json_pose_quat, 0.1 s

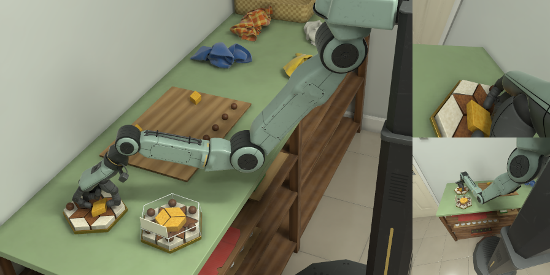R 716 319 815, 0 0 -100, 91 42 0, 27, tips 22 24 128, 22 88 130, 8 52 88, -13 49 78. Base. Camera -228 1336 1996, 39 -72 -58, -90 -42 -8
{"arm": {"position": [0.716, 0.319, 0.815], "rotation": [0.000, 0.537, 0.843, 0.000], "gripper": 0.027, "thumb": [0.022, 0.024, 0.128], "index": [0.022, 0.088, 0.130], "middle": [0.008, 0.052, 0.088], "ring": [-0.013, 0.049, 0.078]}, "base": [0.000, 0.000, 0.000]}

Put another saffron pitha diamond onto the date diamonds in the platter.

{"arm": {"position": [0.716, 0.320, 0.828], "rotation": [0.001, 0.538, 0.843, 0.001], "middle": [0.008, 0.052, 0.089], "ring": [-0.014, 0.048, 0.080]}}
